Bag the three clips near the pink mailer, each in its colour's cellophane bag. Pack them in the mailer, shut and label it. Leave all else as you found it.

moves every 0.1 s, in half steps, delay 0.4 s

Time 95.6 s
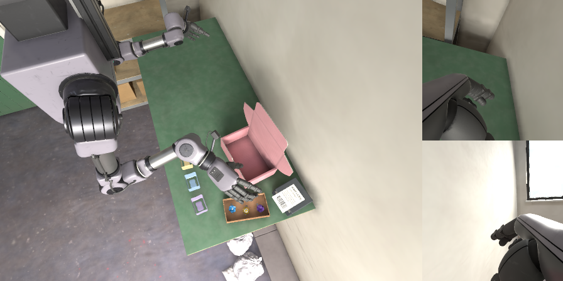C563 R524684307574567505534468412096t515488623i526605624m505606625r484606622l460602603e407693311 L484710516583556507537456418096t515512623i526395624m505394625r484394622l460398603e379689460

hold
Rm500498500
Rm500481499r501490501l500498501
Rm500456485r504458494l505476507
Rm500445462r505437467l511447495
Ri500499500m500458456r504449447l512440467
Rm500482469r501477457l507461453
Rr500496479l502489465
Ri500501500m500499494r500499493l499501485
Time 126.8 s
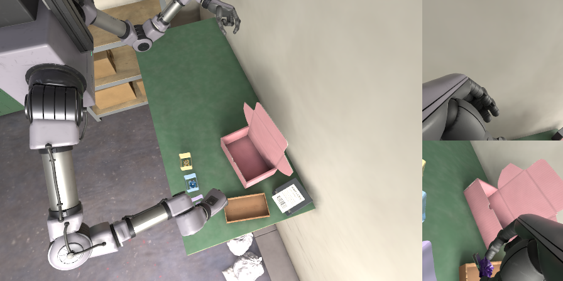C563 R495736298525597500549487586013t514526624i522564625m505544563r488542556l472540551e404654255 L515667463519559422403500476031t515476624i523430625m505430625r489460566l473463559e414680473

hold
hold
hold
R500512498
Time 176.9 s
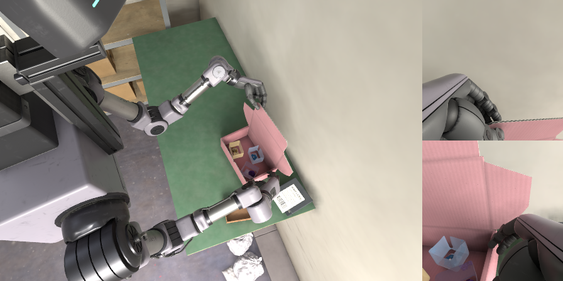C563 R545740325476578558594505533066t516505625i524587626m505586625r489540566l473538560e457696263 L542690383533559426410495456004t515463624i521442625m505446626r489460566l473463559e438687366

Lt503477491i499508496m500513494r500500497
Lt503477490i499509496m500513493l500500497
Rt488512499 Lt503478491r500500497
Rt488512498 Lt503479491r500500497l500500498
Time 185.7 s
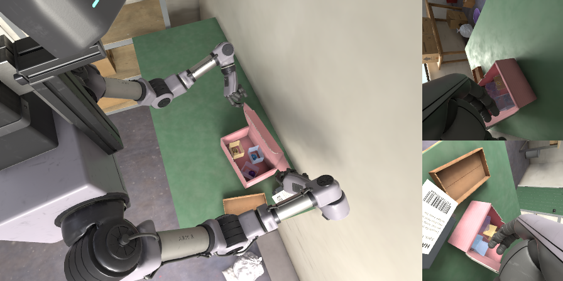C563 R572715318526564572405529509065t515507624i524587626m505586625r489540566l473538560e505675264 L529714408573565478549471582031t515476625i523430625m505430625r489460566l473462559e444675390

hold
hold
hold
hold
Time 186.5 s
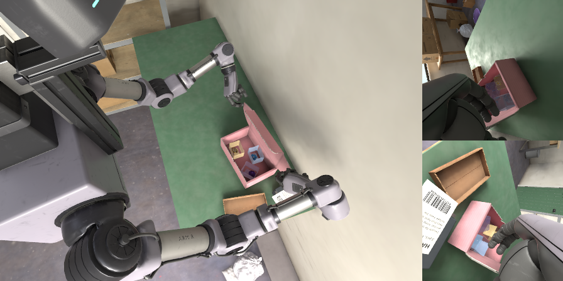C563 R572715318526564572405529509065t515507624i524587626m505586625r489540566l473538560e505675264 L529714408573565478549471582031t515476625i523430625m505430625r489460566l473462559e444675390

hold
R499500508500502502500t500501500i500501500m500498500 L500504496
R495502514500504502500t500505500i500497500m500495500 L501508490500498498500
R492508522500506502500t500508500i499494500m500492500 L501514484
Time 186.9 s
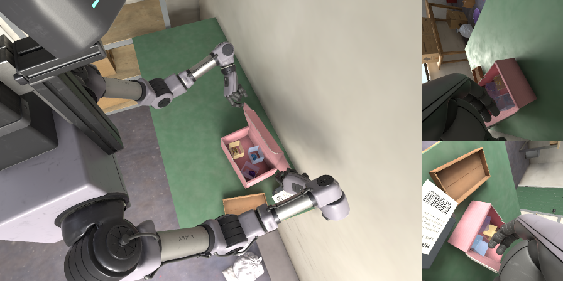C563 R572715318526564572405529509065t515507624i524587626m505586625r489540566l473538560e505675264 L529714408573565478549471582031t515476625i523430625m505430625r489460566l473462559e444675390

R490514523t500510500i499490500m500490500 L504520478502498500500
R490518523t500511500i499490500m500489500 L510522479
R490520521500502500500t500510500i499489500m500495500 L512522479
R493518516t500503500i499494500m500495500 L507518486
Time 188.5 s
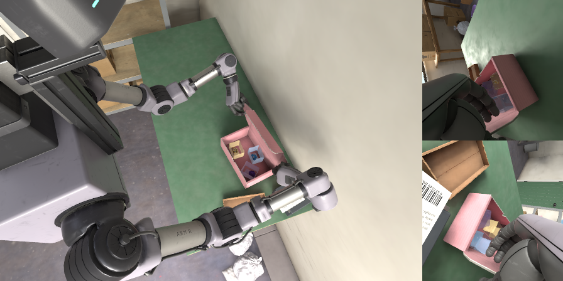C563 R568721327528565571405527513031t515524624i523570625m505570625r489540566l473538559e502676269 L531721401574564480548470582031t515476625i523430625m505430625r489460566l473462559e444678384

Rt500504500i500496500m500494500 Lt500496500i500504500m500506500
Rt500504500i500496500m500494500 Lt500496500i500504500m500506500
Rt500499500i500496500m500499499 Lt500495500i500504500m500506500
Ri500496500m500500499 Lt500495500i500504500m500506500
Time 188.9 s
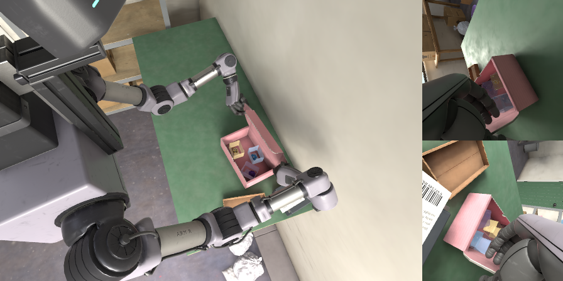C563 R568721327528565571405527513023t515528624i522566625m505566626r489540566l473538560e502676269 L531721401574564480548470582023t515472625i522433625m505434626r489460566l473462559e444678384

Ri500495500 Lt500500499i500504500m500501499
Ri500495500 Li500504500
Ri500495500 Li500504500
Ri500495500 Li500504500
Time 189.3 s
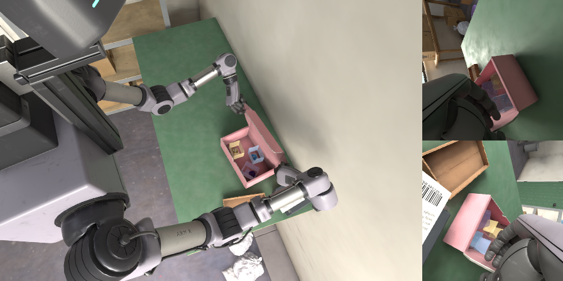C563 R568721327528565571405527512016t515531625i522562625m505562626r489540566l473538560e502676269 L531721401574564480548470582013t515468625i522438625m505441626r489460566l473462559e444678384

Rt500503500i500499500m500499500 Lt500501500i500505500
Rt501509498i500497499m500496499r500500498l500500499 Li500505500
Rt501514496i500495497m500494497r500500497l500500497 Li500502500
Ri500494497m500495498 Lt500493499i500502499m500503499r500500499l500500499
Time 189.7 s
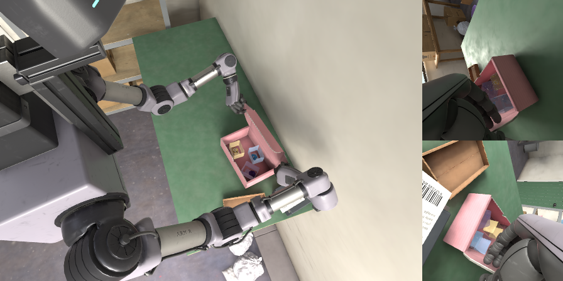C563 R568721327528565571405527513015t515529624i521557626m505562625r489540566l473538560e502676269 L531721401574564480548470582011t515468624i521442625m505441625r489460566l473462559e444678384

Ri499492497m500494498r500500497 Lt501486496i500504497m500506497r500500497l500500497
Rt500505499i499492497r500500497l500500498 Lt501483495i499507497m500507497
Rl500500498 Lt501487496i499507497m500507497r500500497
Rm500497499r500500497l500500498 Li499509497m500508497r500500497l500500498
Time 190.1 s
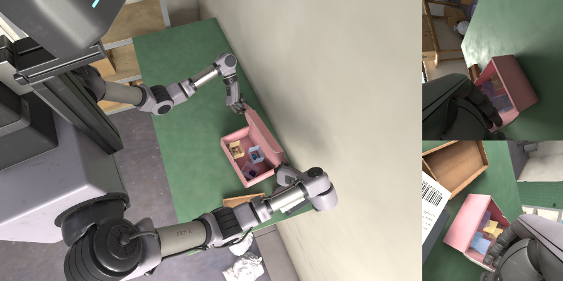C563 R568721327528565571405527512009t515534623i521556626m505560625r489540564l473538558e502676269 L531721401574564480548470582010t515469624i521447626m505442625r489460566l473462559e444678384

R500500500500500500500i500495498l500500498 Ll500500498
Lm500508497r500500497l500500498
R498500500500502500500t501507498r500501498l500501498 L500500500498498500500t502488496r500499497l500499498
R494500498500508504500r500501498l500501498 L494500496494492504500
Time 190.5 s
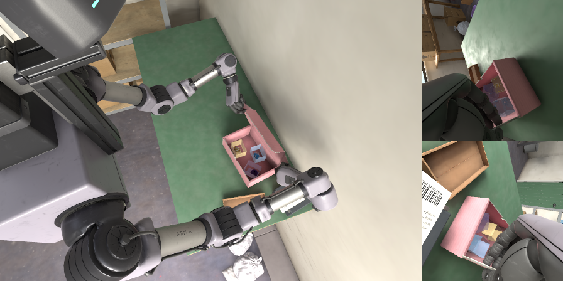C563 R568721327528565571405527512003t515537623i521553624m505557624r489540561l473538555e502676269 L531721401574564480548470582002t515462623i521447625m505443624r489460563l473462557e444678384

R486500497501516510500 L489500491492484505500r500499498l500499498
R478500494503524514500m500497499r500501499l500501499 L485500485487474507500
R472500496505530516500i500496499 L481500479483468507500
R468500500507532517500t502509497m500496498r500501499l500501499 L482500475482468505500t502487496m500508496r500499499l500499499
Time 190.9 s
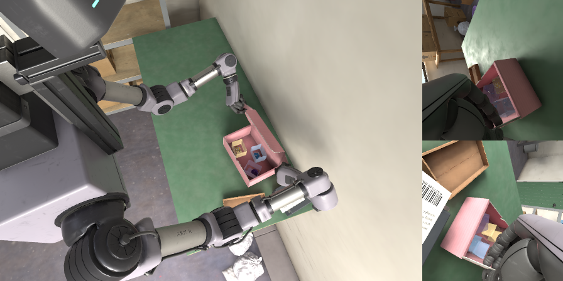C563 R568721327528565571405527513003t515537623i521552624m505556624r489540558l473538553e502676269 L531721401574564479548471583002t515463623i521448625m505444625r489460559l473462554e444678384

R468500504509532517500t502511497i500496499m500495498r500501499l500501499 L484500473480468503500
R471502508511530515500t502513496i500496499 L486500473480468501500
R471502512513532513500 L490500469480466499500
R471502514513532511500t502514495i500495498m500494497 L492502467482468497500t502486495i499507497m500504498r500499499l500499499
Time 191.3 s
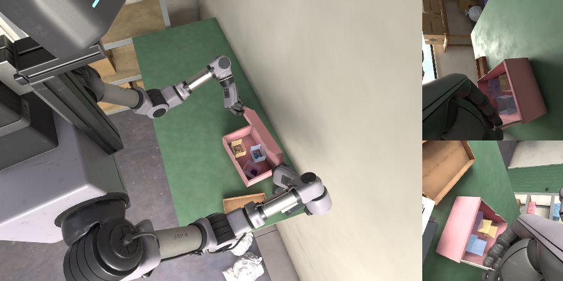C563 R565720325533567567406518529003t514536623i521551624m505556624r488542557l472539552e496682265 L528721399573567487534481592001t515463623i521449624m505445625r488459557l473461552e437683382

R471502516515532509500 L494502468482468495500
R469506518518532505500m500493497 L494504466485468489500
R467510516520530501500 L493508463487468485500
R467514516522528498500 L491514463489470481500t501488496i499510496m500503499
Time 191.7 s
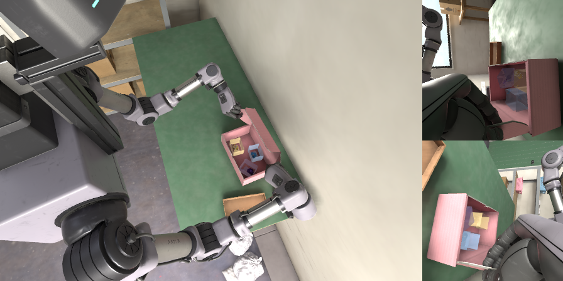C563 R558721326541567562414504552002t514537623i521550624m505556624r488543556l472540551e486688259 L525721393575566496510495599000t515463623i521450624m505448623r488458556l472460552e426689377

R467520514525526492500 L491518463492474477500
R468528506521518483500 L484524471498482474500
R468538496520508477500t504513496m500495498 L478534476506490470500
R473548490516500471500 L473544482514498469500
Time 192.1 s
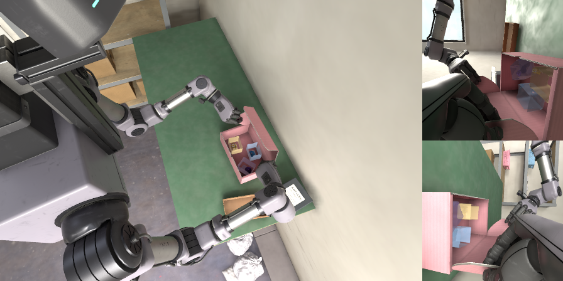C563 R552721329552561559429493570000t514537623i521550624m505555624r488543556l472540551e471694257 L523721387579561507486507599000t516462623i521448625m505448623r488457555l472459551e415694367

R477552486514498469500 L475548488516502471500
R481548487510498477500 L476548492514502479500
R483538487505498484500t507514495m500497498 L478542492511502485500t505487496
R487528491503498492500t508515495 L484526493
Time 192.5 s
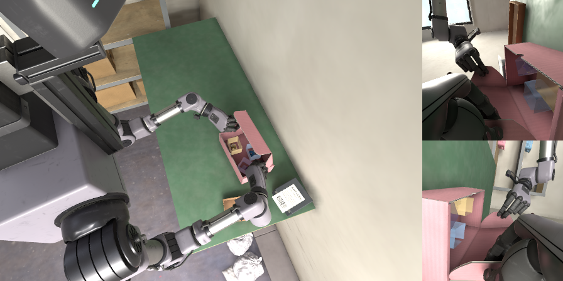C563 R545725330566545560438487577000t513538623i521550624m505555624r488543556l472540551e457696253 L520726380587546518473513595000t515462623i521448625m505448623r488457555l472459551e404697357

Rm500498499 Lt505488496i500503499m500507497
R496510500t508514495 Lt503489496m500504498
R496510498498500500500 Lt501505502i500495502m500496502r500501502l500501502
Li500497502m500499503r501503511l501503509
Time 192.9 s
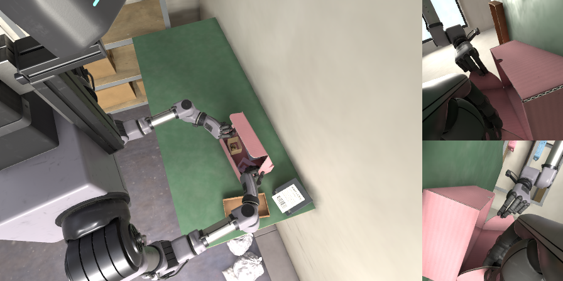C563 R543732328572527564435492576000t511537623i521549623m505553623r488543556l472540551e454696247 L517733379594527521476508597000t513461623i520455623m505447624r488457555l472459551e397696358

Lt502499500i500499500m500499501r500503510l501503508
Lt502489497i500505498m500504498r500501504l500501503
Lt502485495i500506497m500505497r500499497l500499498
Lt501491497i500501499m500501499r500499497l500499498
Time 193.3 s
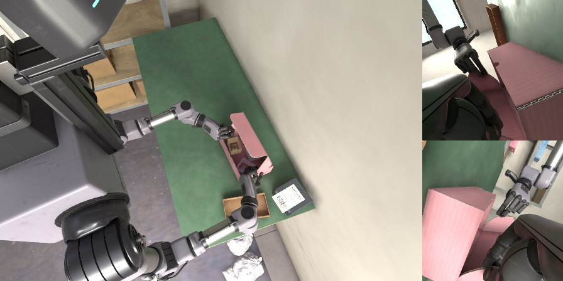C563 R542733328572526564435493576000t513538623i521550624m505553623r488543556l472540551e454696247 L516734378594526521476508597000t513460623i521452624m505450623r488457556l472460551e397696358

L500500500t501502499i501494500m500492501r500500501l500500501
L500498500498500502500t501509501i501489501m500487502r500501504l500501503
L500496502498498502500t500510501i501491500m500488501l500501503
L502496502496498502500t500509502i501492501m500493501
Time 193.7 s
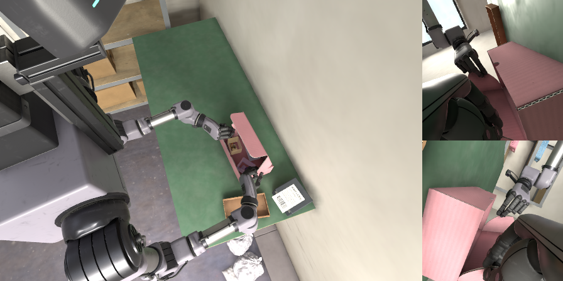C563 R542733328572526564435493576000t514538623i521550624m505553623r488543556l472540551e454696247 L516734379594526521476508597000t515460623i521450625m505451623r489460563l473462557e397696358

L504494502496498504500t500505501r500500501
L504490504496498504500
L506488506494496506500i500499500
L507488509491494507500t499499500
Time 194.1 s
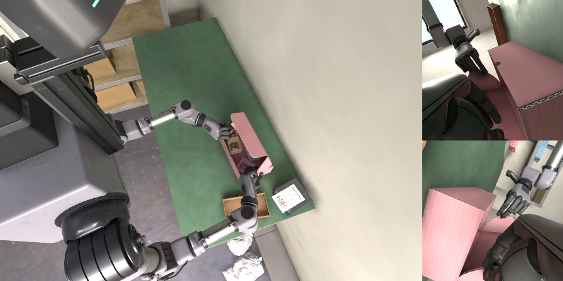C563 R542733328572526564435493576000t514538623i521550624m505554623r488543556l472540551e454696247 L517733379594527521476508597011t515467624i521441625m505440625r489460565l473462559e397696358

Rt507514495i500494498 L510484507489494507500t499499499
L508484507489494507500t499498499
L508486507489496507500t499497499
L506488506492496505500
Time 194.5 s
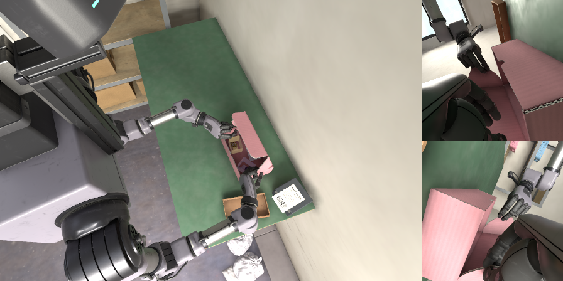C563 R542733328572526564435493576000t514538623i521550624m505553623r488543556l472540551e454696247 L517732380592531522473512596020t516472625i522437626m505437625r489460566l473463559e398696358

R498508502 L504490504496496504500t499497500
L502496502498498502500t499497500
Lt499497500
Lt499496499
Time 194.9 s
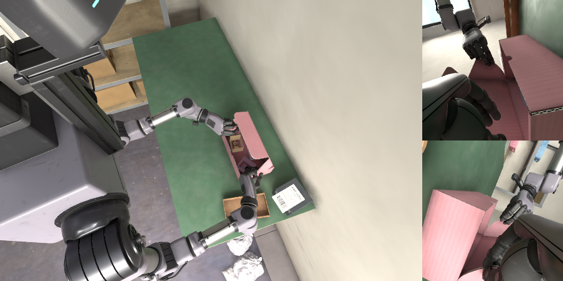C563 R542733328572526564435493576000t515538623i521550624m505553623r488543556l472540551e454696247 L519729381590538523469518593020t515472624i522437625m505437625r489460566l473463559e399697357

hold
Rt505511496i500494497m500498499 Lt499498499i500499500m500499500
R498506500t502504499i500498499m500499500 L498506500t500503499i500496500m500496500
R498502500t500499500i500501500m500501500 L496512500t500507500i501493500m500493500
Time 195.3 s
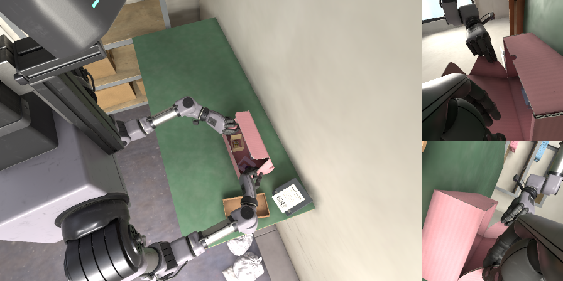C563 R542733328572526564435493576000t515538623i521551624m505553623r488543556l472540551e453696247 L520728382588540524467519592018t515470625i522437625m505437625r489460566l473463559e400697357

R498500500 L496514500t500508500
R498498500i500501500m500501500 L496514498t500506500
R498494496t500499500i500502500m500502500 L494506500t501502500
R495492492t500494501i501510501m500507501r500498505l500499504 L490496501t501500500
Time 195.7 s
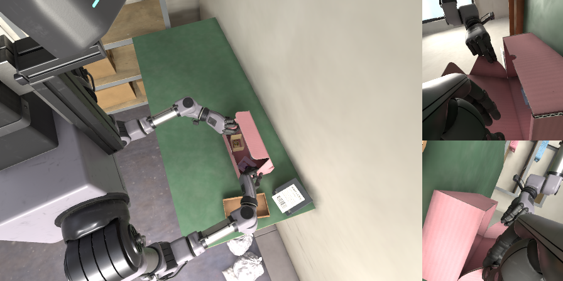C563 R542733328572526564435493576000t515538623i521551624m505553623r488543556l472540551e453696247 L520728382589540524467519592019t514470624i522436625m505436625r489460566l473463559e400697357

R489488487t500490501i501513501m500510501r500497506l501497505 L484488503
R487484481t500488501i501515501m500513502r500498508l501498506 L478482504t500499500
R488478477i501510500l500499505 L476480504
R487476479t500496500r500500504 L478482504
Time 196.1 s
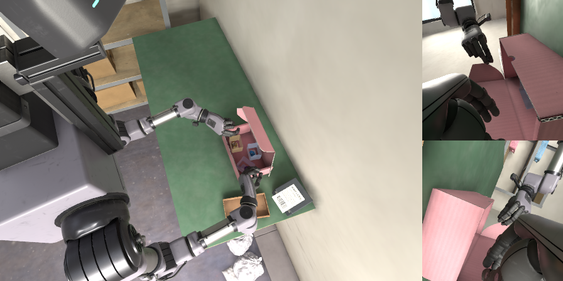C563 R542732328572526564435493576002t515536623i521552624m505555623r488543556l472540551e453697246 L519731382589540524467519592033t514478624i523430625m505430625r489460566l473463559e399697357

R490472477m500502500l500500502 L482486503
R492468477i500501500l500500501 L488488503
R493470479 L494494502
R495478486 L498498500
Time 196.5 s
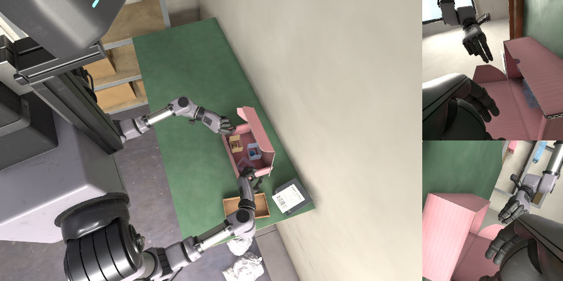C563 R539728324572526564435493576028t515525624i522568625m505568625r489540564l473538557e450696242 L515727383588540524467519592032t515477624i523430625m505430625r489460566l473463559e394696358

R496488494
L500500500
hold
hold
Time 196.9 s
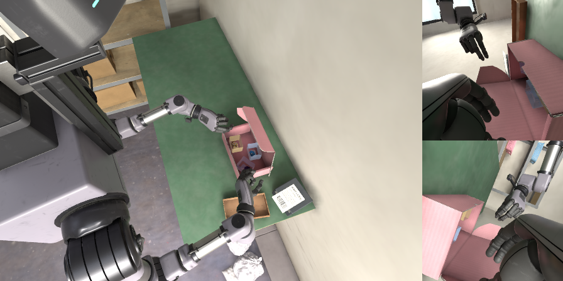C563 R537722319572526564435493576031t515524624i523570625m505570625r489540566l473538559e447695235 L512724383588540524467519592032t515477624i523430625m505430625r489460566l473463559e391696359

hold
hold
hold
hold
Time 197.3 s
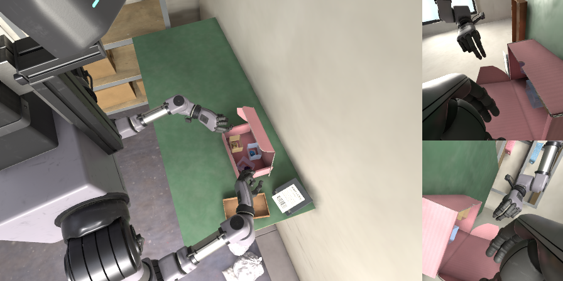C563 R536721318572526564435493576031t515524624i523570625m505570625r489540566l473538559e447695234 L512724383589540524467519592032t515477624i523430625m505430625r489460566l473463559e391696359

hold
hold
hold
hold
